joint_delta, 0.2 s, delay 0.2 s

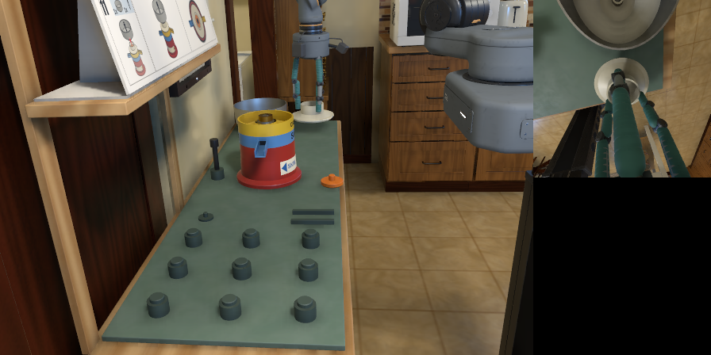R joints 62 -17 47 86 -14 55 -90, 435 -449 93, 1 -1 -100, 50 -87 1, 64. Torso joints 832. Camera 374 932 434, 14 -92 -38, -99 -12 -6

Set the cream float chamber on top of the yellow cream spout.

R458452360646500500591493
